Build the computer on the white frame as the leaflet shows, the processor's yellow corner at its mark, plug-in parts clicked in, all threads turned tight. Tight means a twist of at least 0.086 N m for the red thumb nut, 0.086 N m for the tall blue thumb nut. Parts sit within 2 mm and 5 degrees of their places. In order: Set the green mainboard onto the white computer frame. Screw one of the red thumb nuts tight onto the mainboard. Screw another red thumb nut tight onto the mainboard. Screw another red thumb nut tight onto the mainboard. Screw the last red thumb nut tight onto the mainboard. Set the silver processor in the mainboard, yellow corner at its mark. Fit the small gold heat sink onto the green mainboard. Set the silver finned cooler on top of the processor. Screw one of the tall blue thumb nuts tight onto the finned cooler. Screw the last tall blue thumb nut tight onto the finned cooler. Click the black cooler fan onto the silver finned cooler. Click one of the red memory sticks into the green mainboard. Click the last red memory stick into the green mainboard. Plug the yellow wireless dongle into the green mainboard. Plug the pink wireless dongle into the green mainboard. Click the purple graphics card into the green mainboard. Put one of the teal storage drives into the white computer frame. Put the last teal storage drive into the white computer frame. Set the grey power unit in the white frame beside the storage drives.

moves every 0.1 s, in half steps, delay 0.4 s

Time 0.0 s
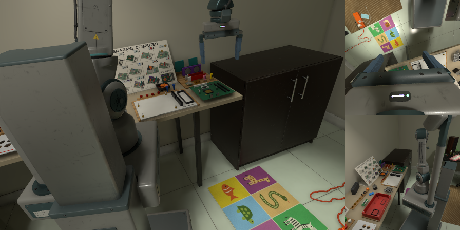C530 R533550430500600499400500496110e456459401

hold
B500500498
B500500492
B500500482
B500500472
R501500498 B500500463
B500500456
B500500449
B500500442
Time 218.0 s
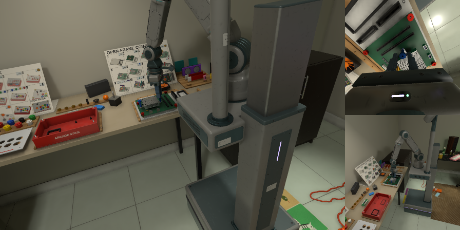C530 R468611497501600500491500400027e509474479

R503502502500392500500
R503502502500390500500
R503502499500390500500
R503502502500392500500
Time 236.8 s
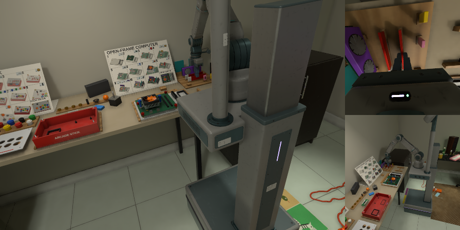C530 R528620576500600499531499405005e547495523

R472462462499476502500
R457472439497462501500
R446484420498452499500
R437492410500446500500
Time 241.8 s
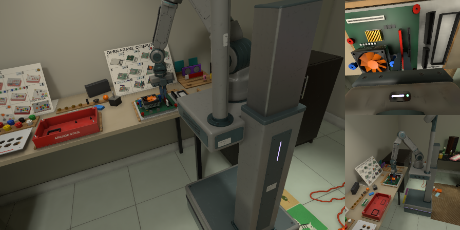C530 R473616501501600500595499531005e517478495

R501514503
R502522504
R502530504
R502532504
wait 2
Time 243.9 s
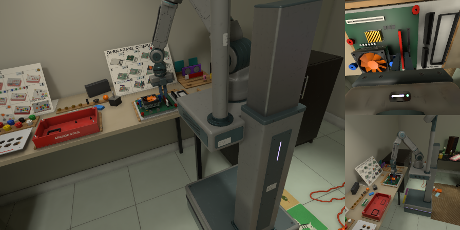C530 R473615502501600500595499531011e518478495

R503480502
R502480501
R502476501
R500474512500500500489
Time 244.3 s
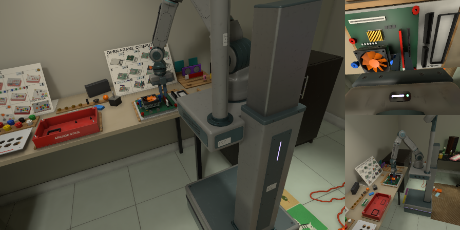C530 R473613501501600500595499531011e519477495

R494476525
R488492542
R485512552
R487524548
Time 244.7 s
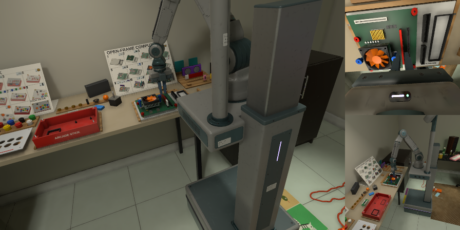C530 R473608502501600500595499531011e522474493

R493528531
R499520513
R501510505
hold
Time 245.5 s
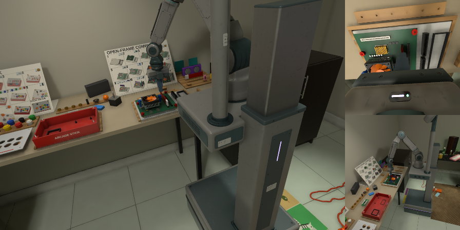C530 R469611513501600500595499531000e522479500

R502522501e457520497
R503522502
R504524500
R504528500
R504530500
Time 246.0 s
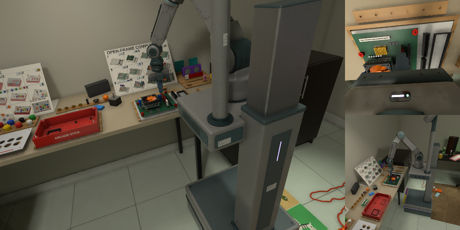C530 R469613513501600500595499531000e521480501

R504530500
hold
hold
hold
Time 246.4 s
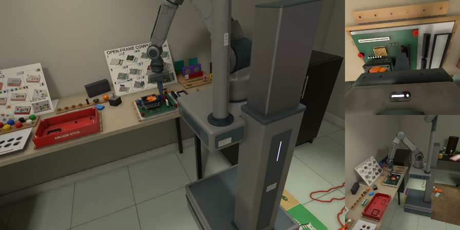C530 R469614513501600500595499531000e520481501

R504528500
R504512500
R504492500
R509464505500502500500
R516442517500508500524
R533450541499522502500
R548472567499536502500
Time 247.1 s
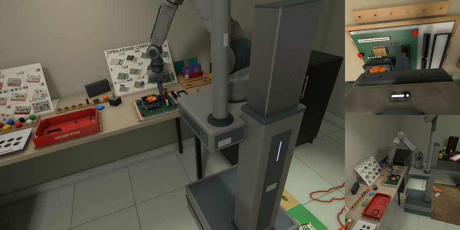C530 R469614513501600500595499531000e520481501

R561492584500546500500
R566502592498550499500
R568506595500550500500
R570508596500552500500
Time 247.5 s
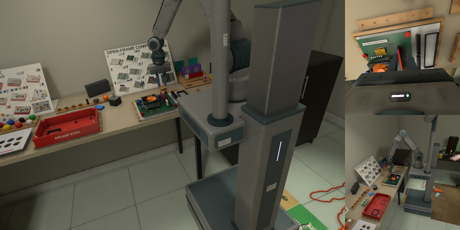C530 R474604518500600500598500521024e527476498

R569506594500552500500
R569506594500550500500
R569508594500550500500
R569508594500550500500
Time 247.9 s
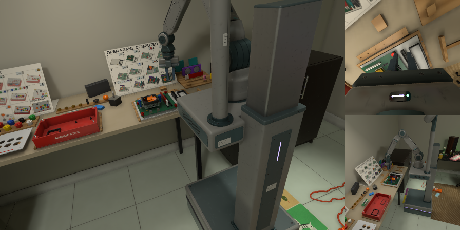C530 R487604537501600499599499486024e535477503

R568508593500550500500
R568506593500552500500e490526524
R568506593500552500500
R566508592500550500500
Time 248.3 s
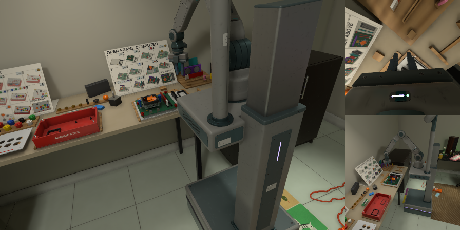C530 R501605556500600499587499451024e541481510

R562516582500550500500
R552524569503548499500
R532532543503540499500
R515536521500530500500
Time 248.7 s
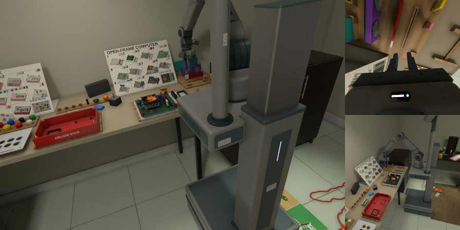C530 R515606575500600498563499422024e545487517

R505526508500516500500
hold
hold
hold
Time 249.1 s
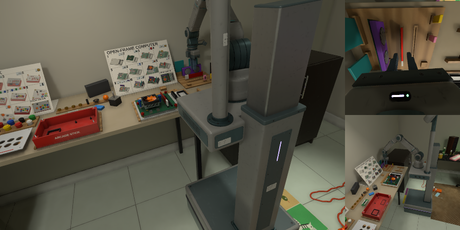C530 R524611587500600499536499407024e547495523

hold
hold
R500502500
R500504500
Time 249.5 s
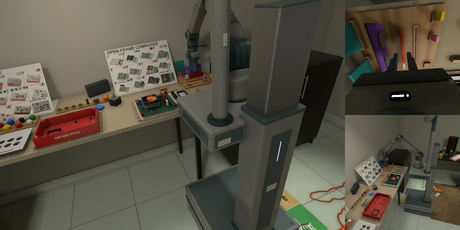C530 R524613587500600499532499405024e546497525

hold
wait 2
R503512499
R503524499500502500500
R504532500
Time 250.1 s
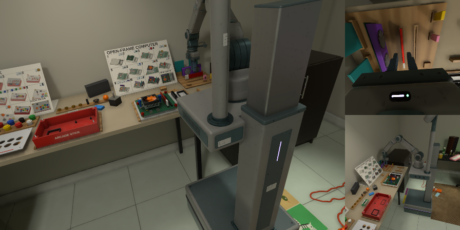C530 R524613587500600499532499405024e546497525

R503532502
R502526501
R502518501
R502512501
R502508501500500500476
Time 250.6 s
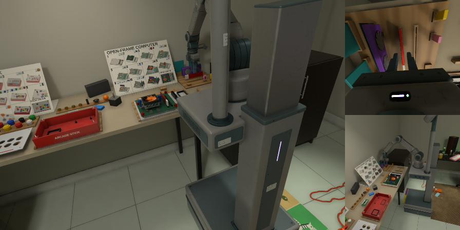C530 R524617587500600499531499405024e546499526

R502504501
hold
hold
hold
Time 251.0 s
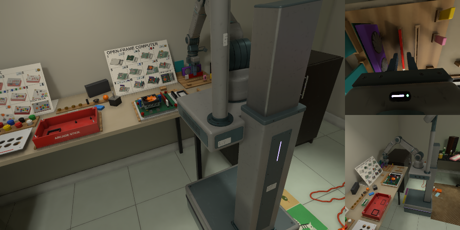C530 R524620587500600499531499405024e546501527

hold
R502500501
R502486501
R502470501
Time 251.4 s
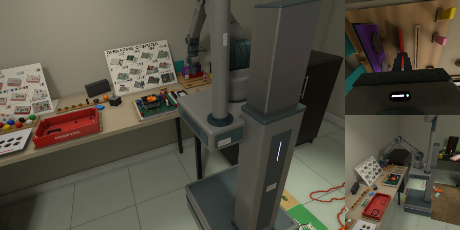C530 R524621587500600499531499405005e546501527

R500456496499498502500
R496452488499492502500
R485458470500484500500
R474468451498474499500
R462482428498460499500
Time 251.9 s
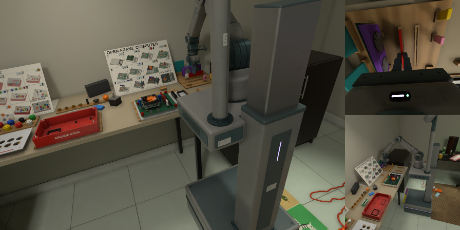C530 R524617587500600499531499405005e546499526

R453492411500452500500
R450498404500448500500
R450498402500448500500
R450500402499446502500
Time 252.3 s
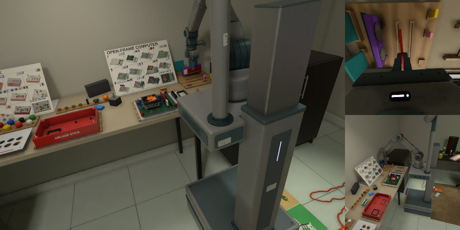C530 R521608581500600499541499409005e546491521

R450500402499446502500
R449500403498448499500
R449498403498448499500
R450498402500446500500
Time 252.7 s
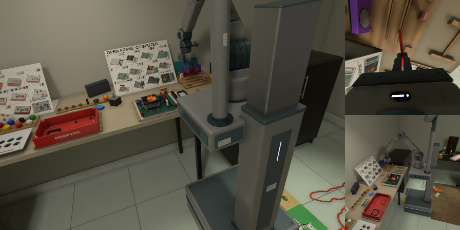C530 R510607562501600500571499429005e544483512

R450498402499446502500
R450498402497448501500e442486460
R449498403498448499500e441490459
R450498402500448500500e443494463
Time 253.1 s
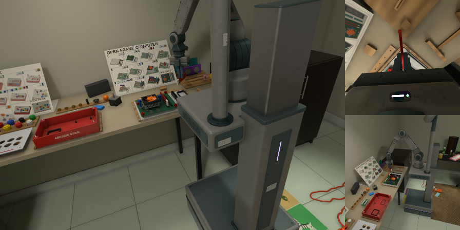C530 R499606541501600499592499461005e540477505

R453502408499450502500e444498468
R461514425499458502500e439510481
R472530446499470502500
R487538471500484500500
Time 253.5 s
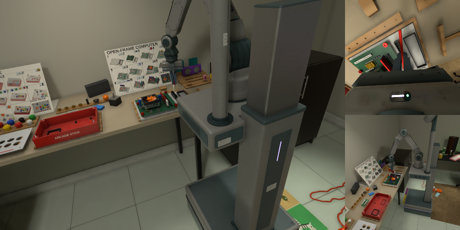C530 R488606521501600499600499499005e533473497

R498536492500494500500
R502524501
hold
R502502501
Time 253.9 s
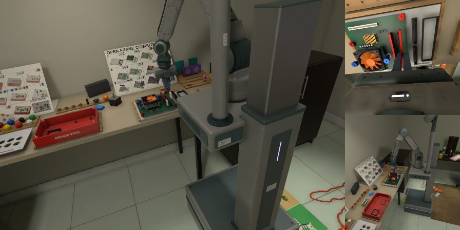C530 R479608504501600500596500529005e526473493

hold
hold
hold
hold
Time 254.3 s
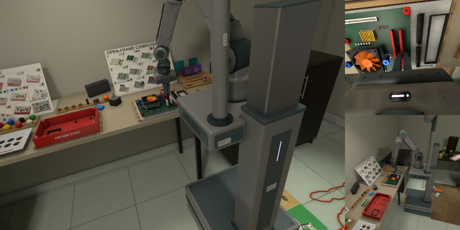C530 R478613503501600500595499531005e522476495

hold
R505500503
hold
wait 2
R502508501
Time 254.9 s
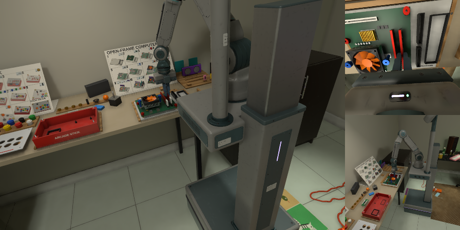C530 R478613503501600500595499531005e522476495

R502514501
R502520501
R502522504
R503526502
R503532502
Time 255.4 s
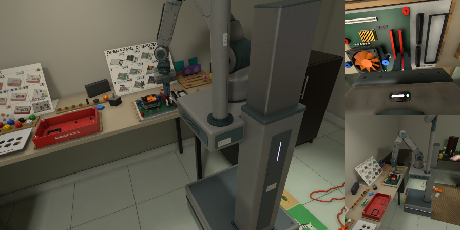C530 R479614503501600500595499531005e522476495

R503530502
hold
hold
R503524502
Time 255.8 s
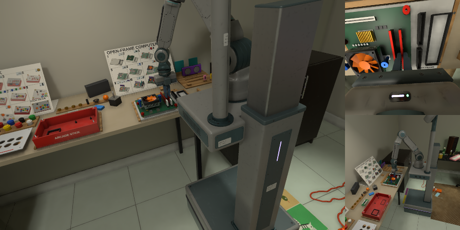C530 R479616503500600500595500531005e520477496

R503516502
R503510502
R503504502
R503502502
R503500502
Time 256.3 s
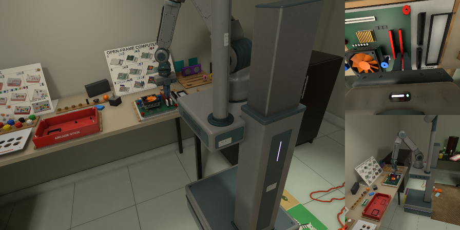C530 R479616503500600500595500531005e520477496

hold
hold
R503500502498500499510
R503500502498500499506
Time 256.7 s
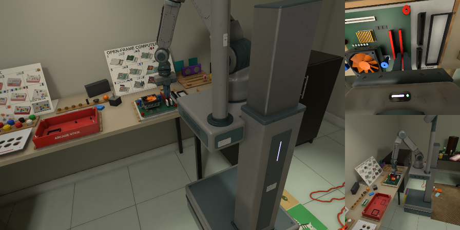C530 R479616503500600500595500531005e520477495

hold
R502500501
R502492501
R502476501
R506458506499504502520
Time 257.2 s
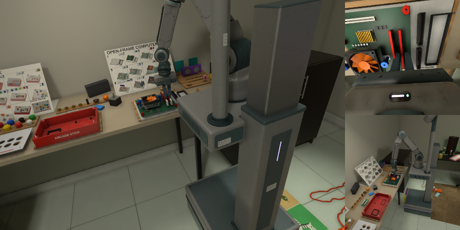C530 R479616503501600500595499531011e520477496

R513444510499510502500
R530446528500530500500
R551464547500556500500
R568484565498576499500
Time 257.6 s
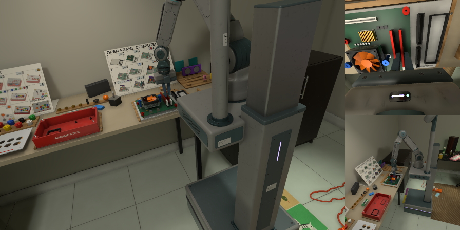C530 R479612503501600500595499531014e522476495

R578496576497586501500
R583502579500590500500
R583504579500592500500
R583504579500592500500
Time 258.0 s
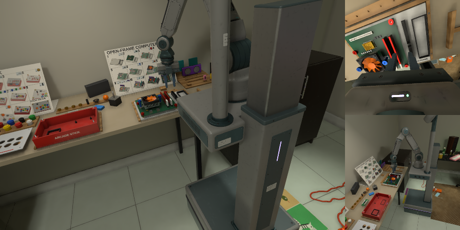C530 R486603510500600500600500503031e532470491

R583504579500592500500
R583504579500592500500
R583504579500592500500e487510513
R583504579500592500500
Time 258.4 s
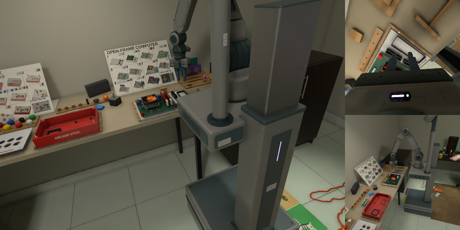C530 R502603525500600499581500442031e539469493

R582504578500592500500
R584504577498592499500
R584504577498592499500
R583504579500592500500
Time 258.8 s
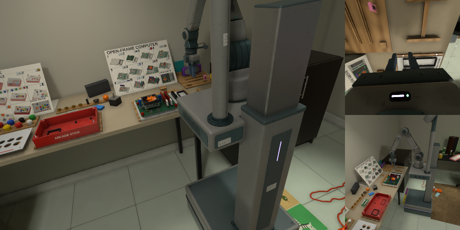C530 R519603541500600499527499404031e544471498

R582504578501590498500
R577512570501590498500
R562524559500590500500
R543530540500578500500
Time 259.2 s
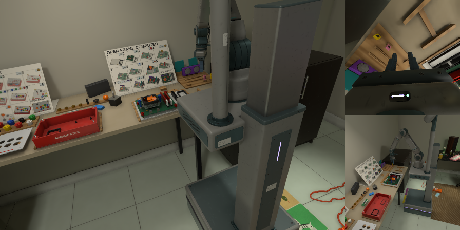C530 R536604557499600499462499408031e546475504

R523532521500556500500
R507526504500534500500
R502514501
hold
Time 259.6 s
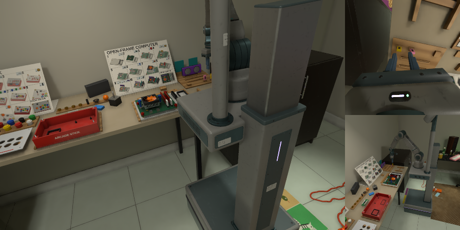C530 R550606570500600499414499450031e547482512

hold
hold
hold
R502504501
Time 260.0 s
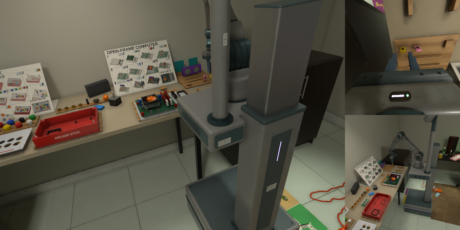C530 R552610571500600499405499469031e546486516

hold
R500506500
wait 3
R502514501
R502528501500502500500
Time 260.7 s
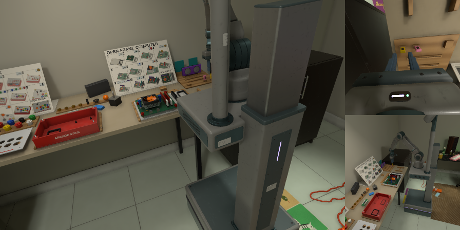C530 R552610571500600499405499469031e546486516

R502538501
R502538501
R502530501
R502522501
R502514501
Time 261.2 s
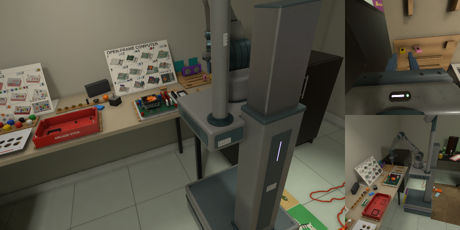C530 R551613571500600499405499469031e546488517

hold
hold
R502502501500500500469
hold
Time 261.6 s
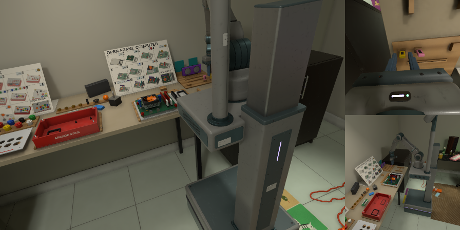C530 R551619571500600499405500469031e546491520

hold
hold
R503500502
R503488502
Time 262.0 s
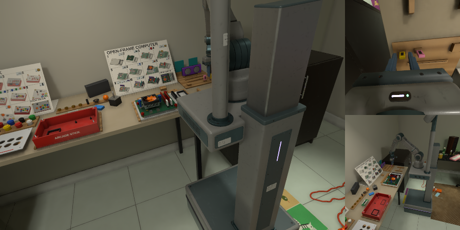C530 R551619571500600499405500469028e546491520

R502472501
R498458496
R494452491
R480458479
R465466465
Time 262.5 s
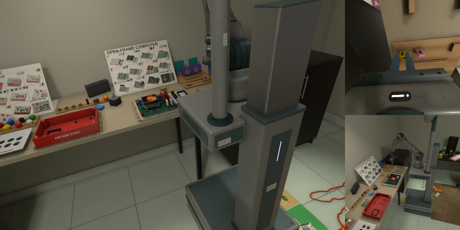C530 R551618571500600499405500469016e546491520

R446480446
R432490431e434462439
R426496422
R424496421
